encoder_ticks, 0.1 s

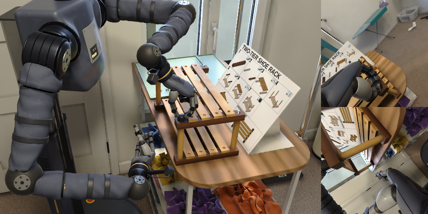R joints -14 32 -14 98 120 -79 54, 290 -99 129, -30 77 56, 24 63 -74, 96, tips 15 -12 123, 21 106 124, 4 106 125, -13 107 122, -28 104 102. L joints 88 1 -97 110 51 -98 112, 421 -96 214, 0 -1 -100, -100 -6 0, 16, tips 16 -31 124, 24 -63 125, 7 -63 125, -10 -40 66, -21 -39 59. Torso joints 819. Base. Camera 461 -967 806, -11 83 -55, 99 12 -1
1893,2410,1885,3168,3412,1153,2665,96,15,-12,123,21,106,124,4,106,125,-13,107,122,-28,104,102,3045,2060,940,3299,2629,933,3327,16,16,-31,124,24,-63,125,7,-63,125,-10,-40,66,-21,-39,59,819,0,0,2048

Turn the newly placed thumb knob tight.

1895,2410,1884,3166,3412,1153,2667,96,15,-12,123,21,106,124,4,106,125,-13,107,122,-28,104,102,3058,2162,920,3358,2594,1154,3050,17,15,-31,125,24,-62,125,7,-63,125,-10,-40,66,-21,-39,60,818,0,0,2048
